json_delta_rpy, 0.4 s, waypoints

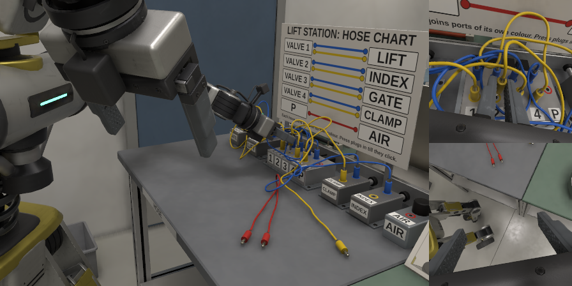R 358 -206 317, 10 51 -85, 96 -28 -5, 100. L 491 470 94, 77 40 -50, 47 -88 0, 12. Base. Camera 482 -550 431, -18 93 -33, 98 19 0

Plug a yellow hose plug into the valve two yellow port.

{"right": {"position": {"x": -0.9, "y": 0.3, "z": 0.0}}, "left": {"position": {"x": -2.0, "y": -0.4, "z": -8.0}, "rotation": {"roll": 0.0, "pitch": -0.4, "yaw": 0.1}, "grip": 0.00}}
